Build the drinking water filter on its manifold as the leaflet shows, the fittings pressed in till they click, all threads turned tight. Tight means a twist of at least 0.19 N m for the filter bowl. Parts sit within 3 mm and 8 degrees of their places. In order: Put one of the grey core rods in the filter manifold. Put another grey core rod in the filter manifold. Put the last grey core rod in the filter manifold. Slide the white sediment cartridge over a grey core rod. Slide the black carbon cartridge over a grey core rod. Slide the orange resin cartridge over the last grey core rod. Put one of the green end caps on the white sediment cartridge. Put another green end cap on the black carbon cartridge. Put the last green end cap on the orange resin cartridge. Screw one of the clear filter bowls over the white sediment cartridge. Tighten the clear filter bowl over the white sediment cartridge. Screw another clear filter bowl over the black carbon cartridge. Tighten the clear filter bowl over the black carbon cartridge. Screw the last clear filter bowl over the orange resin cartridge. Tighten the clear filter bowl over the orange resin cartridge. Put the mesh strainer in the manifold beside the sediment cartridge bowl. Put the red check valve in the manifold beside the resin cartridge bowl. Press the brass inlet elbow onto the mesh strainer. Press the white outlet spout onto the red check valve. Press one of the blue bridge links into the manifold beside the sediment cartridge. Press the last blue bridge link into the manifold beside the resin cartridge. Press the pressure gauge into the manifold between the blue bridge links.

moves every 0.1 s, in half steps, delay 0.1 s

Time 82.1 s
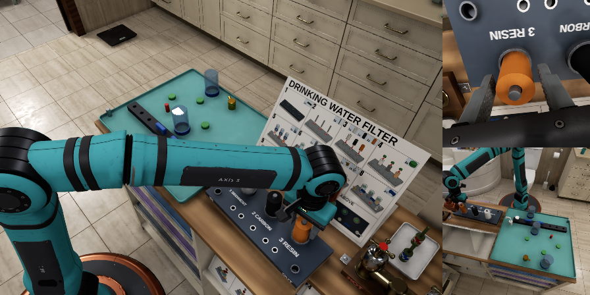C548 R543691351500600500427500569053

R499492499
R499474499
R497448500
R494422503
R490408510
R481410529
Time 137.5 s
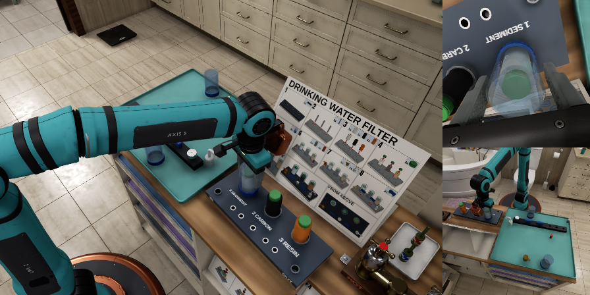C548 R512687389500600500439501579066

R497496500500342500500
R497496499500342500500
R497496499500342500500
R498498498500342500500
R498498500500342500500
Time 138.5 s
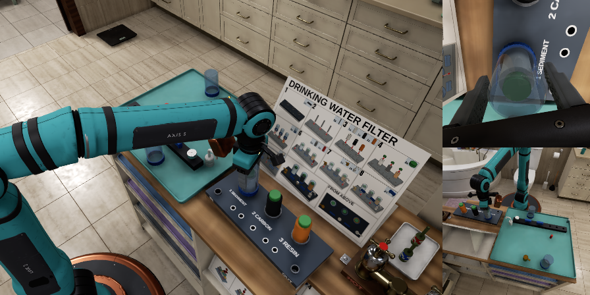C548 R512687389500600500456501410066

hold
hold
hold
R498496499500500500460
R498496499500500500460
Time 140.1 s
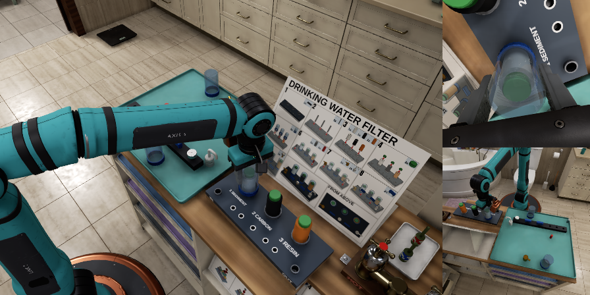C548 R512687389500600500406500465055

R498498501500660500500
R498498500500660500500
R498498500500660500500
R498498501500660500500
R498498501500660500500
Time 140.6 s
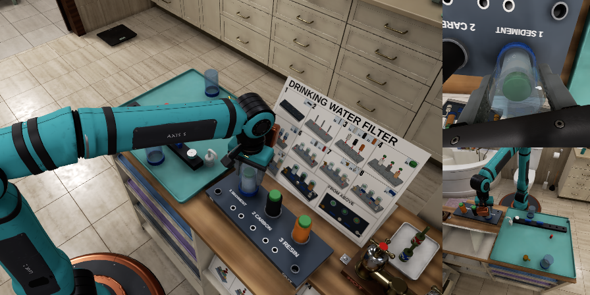C548 R512687389500600500421500561055

R499498501500660500500
R499498502500660500500
R500498500500660500500
R500498500500660500500
R500498500500660500500
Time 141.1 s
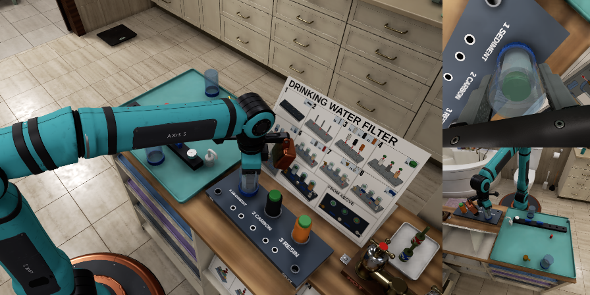C548 R512687389500600500511500599055

R500498500500660500500
R500498500500660500500
R500498500500660500500
R500498500500660500500
R500498500500660500500
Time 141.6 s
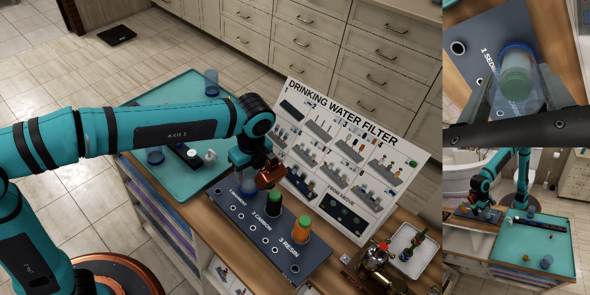C548 R512687389500600500591500542055

R500498500500658500500
R498498500500630500500
R498498500500586500500
hold
R497496499500518500500
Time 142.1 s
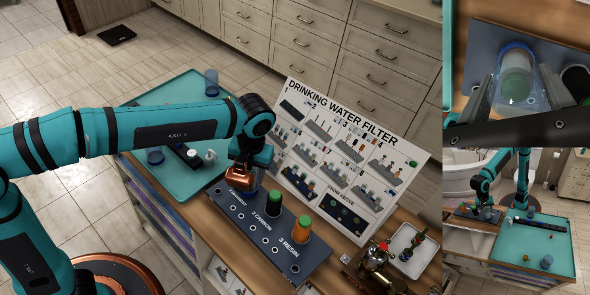C548 R512687389500600500592500461055

hold
hold
hold
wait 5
R499496498500500500511
hold
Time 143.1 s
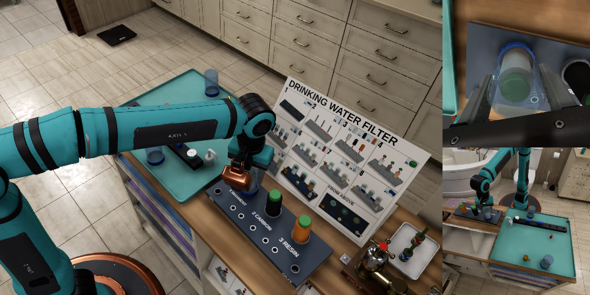C548 R512687389500600500590500456055

hold
hold
R497496499500490500500
R497496499499452498500
R497496499500406500500
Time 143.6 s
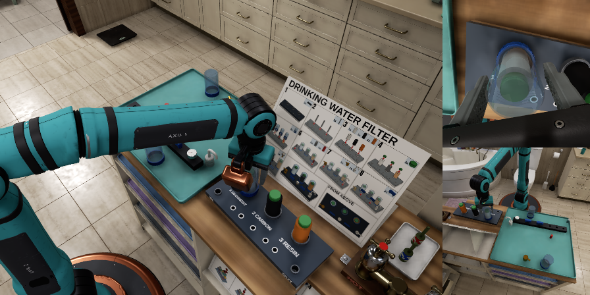C548 R512687389500600500590500457066

R498498501500370500500
R498498501500352500500
R498498500500346500500
R496496500500342498500
R496496499501342498500
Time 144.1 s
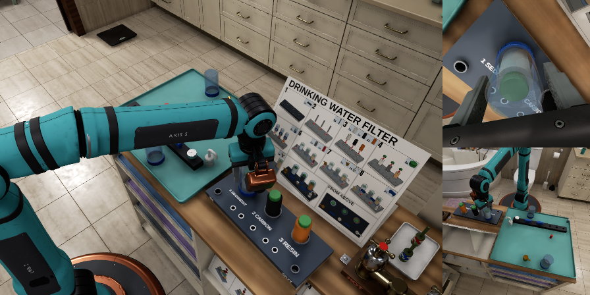C548 R512687389500600500596500529066

R496496500501342498500
R497498500500342500500
R497498500500342500500
R497498499500342500500
R498498499500342500500
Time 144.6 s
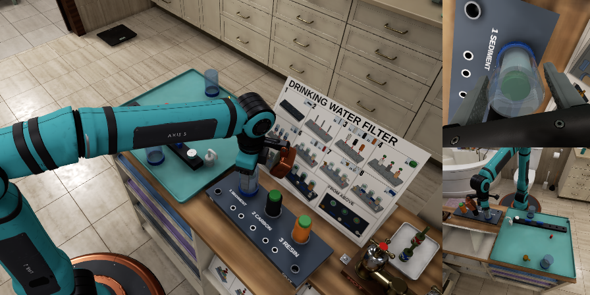C548 R512687389500600500526500597066

R498496498500342500500
R498498500500340500500
R498498499500340500500
R498498499500342500500
R497496500501342501500
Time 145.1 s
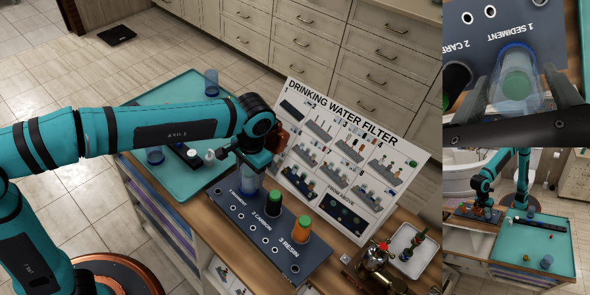C548 R512687389500600500431500572066

R497496499501342502500
R497496499501342502500
R498498498500342500500
R498498500500342500500
R498498500500342500500
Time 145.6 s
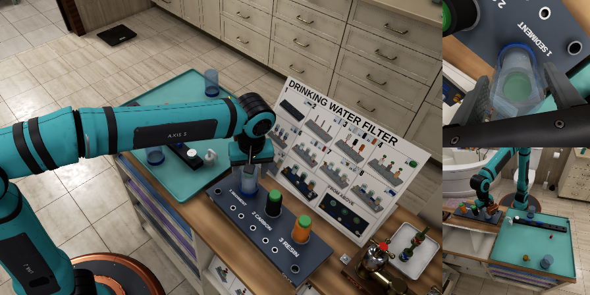C548 R512687389500600500402500479066

R498498499500342500500
R498498499500352500500
R497498500500392500500
R497496499500436500500
hold
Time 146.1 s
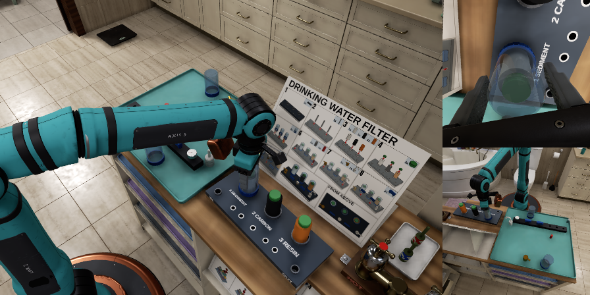C548 R512687389500600500462500408066

hold
hold
R498498501
R498498501500500500460
R498498501500500500460
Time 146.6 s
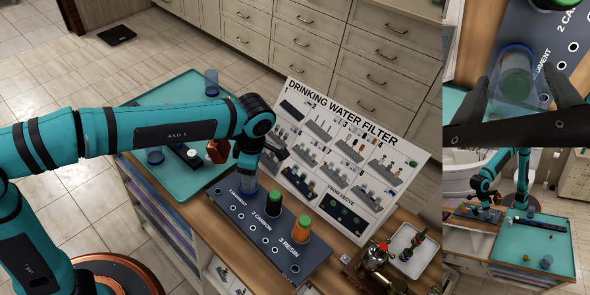C548 R512687389500600500473500404066

R498498499500500500460
R498498501500500500490
R498498499500510500490
R498498501500550500490
R498498499500594500500
R497498499500630500500
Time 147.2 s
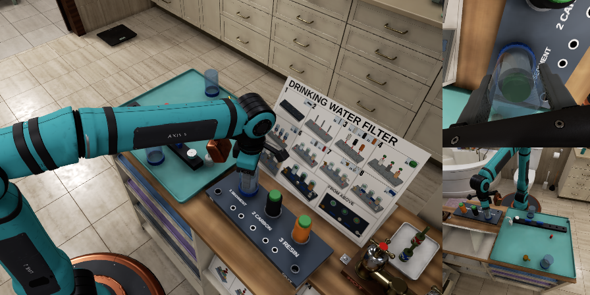C548 R512687389500600500463500407055

R497498499500648500500
R497498500500654500500
R497498500500658500500
R497498501500658500500
R497498501500658500500
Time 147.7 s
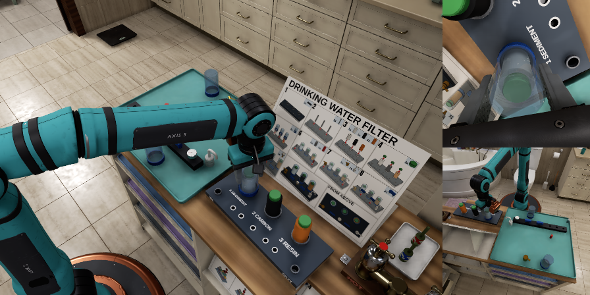C548 R512687389500600500403500475055

R498498502500658500500
R498498500500658500500
R498498501500658500500
R500498500500658500500
R500498500500660500500
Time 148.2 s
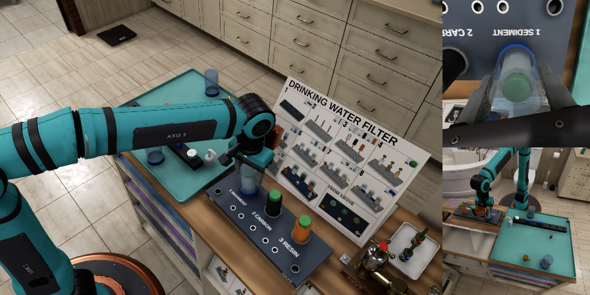C548 R512687389500600500428500569055

R500498500500660500500
R500498500500660500500
R500498500500658500500
R500498500500658500500
R500498500500658500500
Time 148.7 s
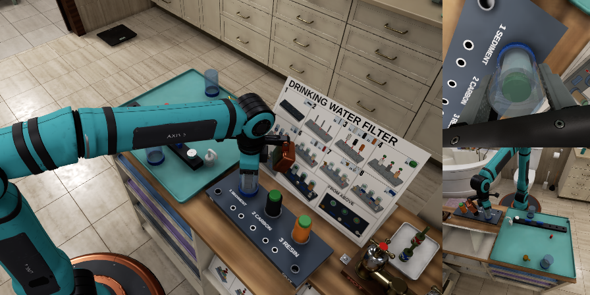C548 R512687389500600500522500598055

R500498500500658500500
R500498500500658500500
R499498499500658500500
R500498497500658500500
R499498497500658500500
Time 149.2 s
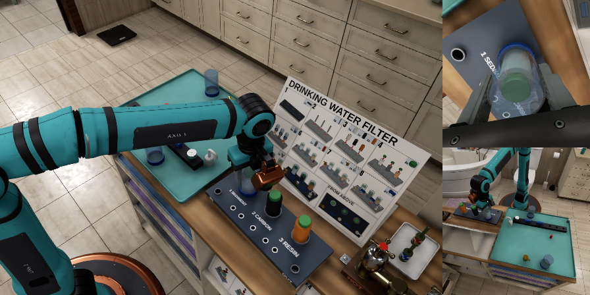C548 R512688389500600500594500533055

R499498498500648500500
R498498498500610500500
hold
hold
hold
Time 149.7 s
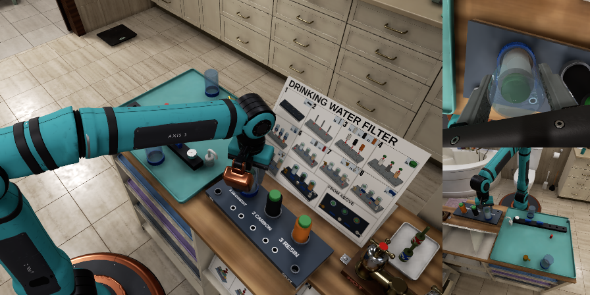C548 R512688389500600500591500458055

hold
hold
R499498498500500500511
hold
hold
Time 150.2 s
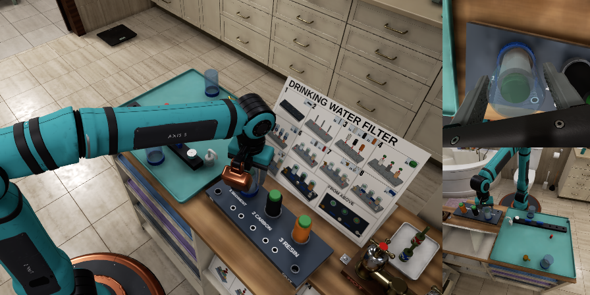C548 R512688389500600500590500456066

hold
R497496499500490500500
R497496499500450500500
R497496499500406500500
R497498499500370500500
R496498499500352500500
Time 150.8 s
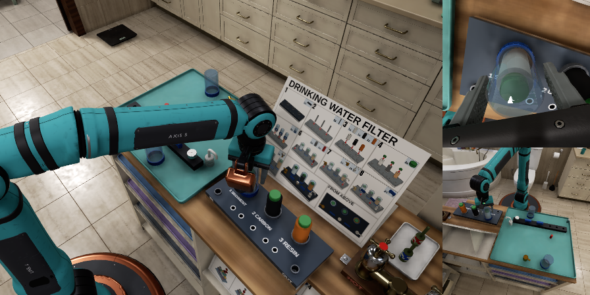C548 R512688389500600500596500472066

R496498500500344498500
R496498500500342498500
R498496499501342498500
R498498499500342500500
R498498499500342500500
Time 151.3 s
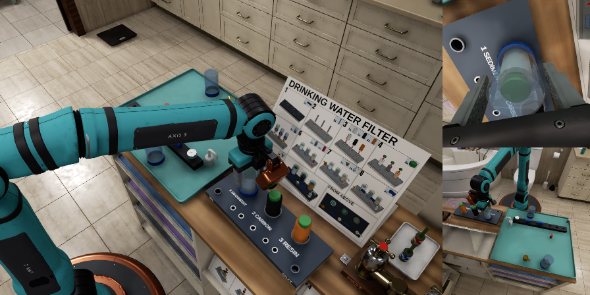C548 R512688389500600500577500564066

R497498500500342500500
R497496499500342500500
R498496499500342500500
R498496500500342500500
R498498500502342500500
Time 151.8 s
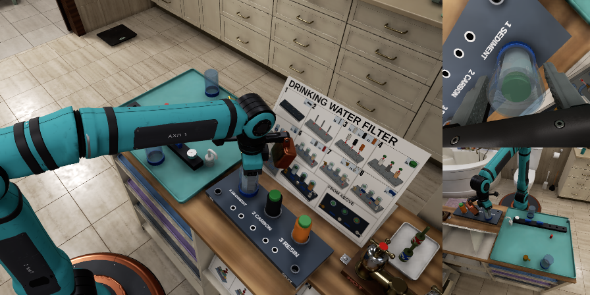C548 R512688389500600500486500599066

R498498499502340501500
R498498499502340501500
R497498500500342500500
R497498499500342500500
R497496499500342500500
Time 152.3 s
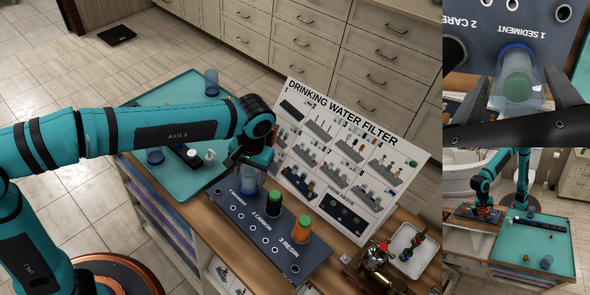C548 R512688389500600500408500539066

R498496498500342500500
R498496500500342500500
R498498500500342500500
R497498501500342500500
R497498500500352500500
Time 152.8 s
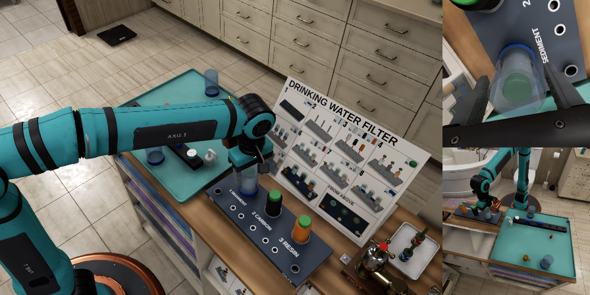C548 R512688389500600500418500442066

R497498500500392500500
R497498499500436500500
hold
hold
hold
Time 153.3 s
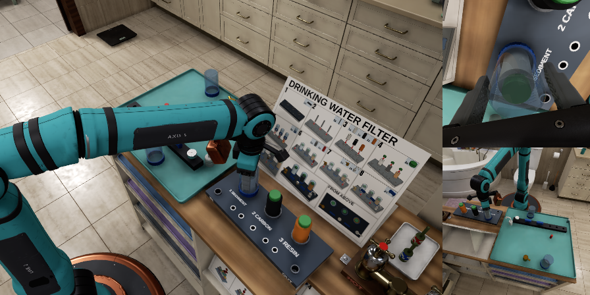C548 R512688389500600501472501404066

hold
R498496499500500500460
R498496499500500500460
R498496499500500500460
R498496501500500500490
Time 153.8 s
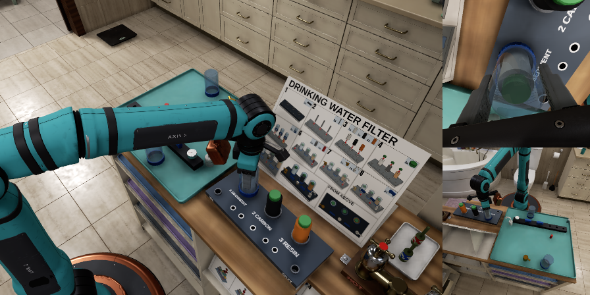C548 R512688389500600500473500404055

R498496501500510500490
R498496501500546500490
R498498499500590500500
R497498499500624500500
R497498499500642500500
R497498499500646500500
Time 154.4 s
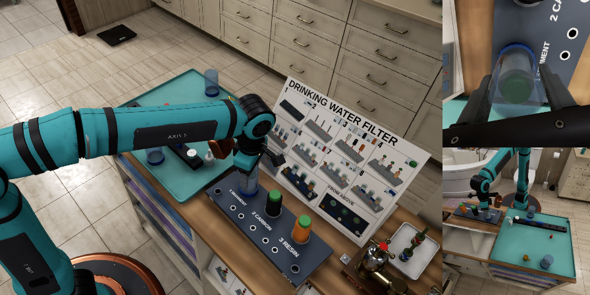C548 R512688389500600500443500418055

R497498500500650500500
R497498501500650500500
R497498501500650500500
R498498502500650500500
R498498500500650500500
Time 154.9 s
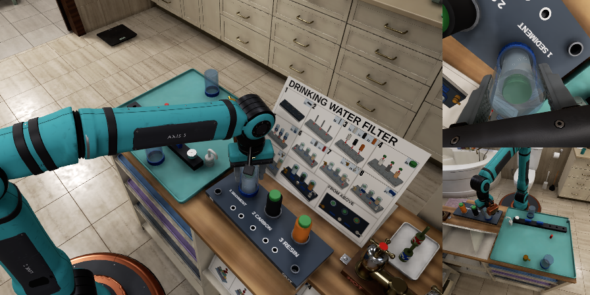C548 R512688389500600500400500499055

R498498500500650500500
R498498501500650500500
R500498500500650500500
R500498500500650500500
R500498500500652500500
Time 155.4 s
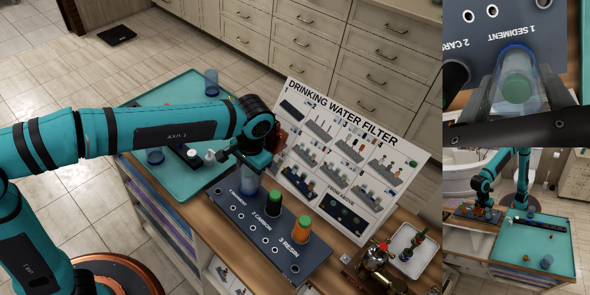C548 R512688389500600500442500582055

R500498500500648500500
R500498500500634500500
R500498500500614500500
R500498500500592500500
R500498500500572500500
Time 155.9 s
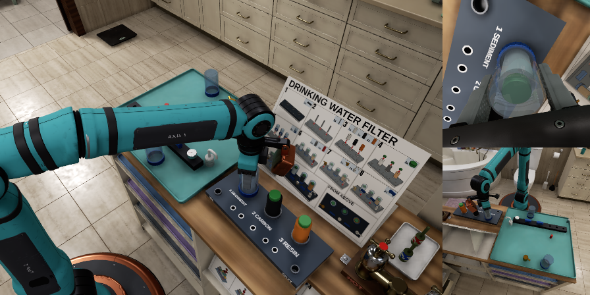C548 R512688389500600500529500596055

R500498500500556500500
R500498500500544500500
R500498500500534500500
R499498498500526500500
R499496498500518500500
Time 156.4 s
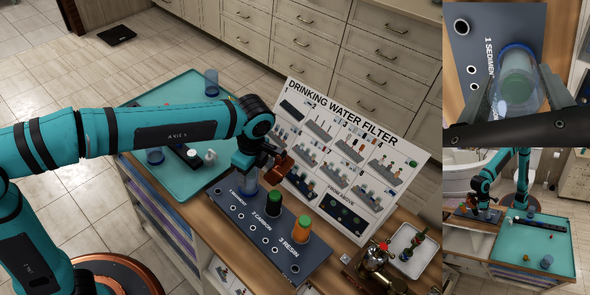C548 R512688389500600500563500578055

hold
hold
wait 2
R499496499500500500517
hold
hold
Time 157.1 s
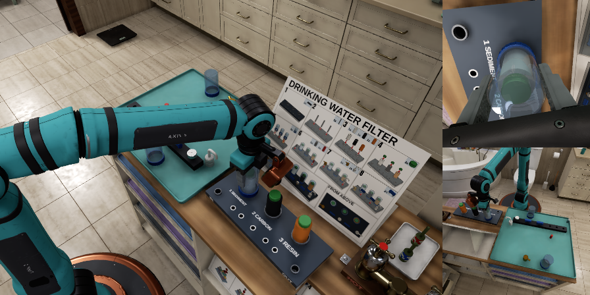C548 R512688389500600500568500573055

hold
hold
R499498499
R499492499
R499470499
R497444500
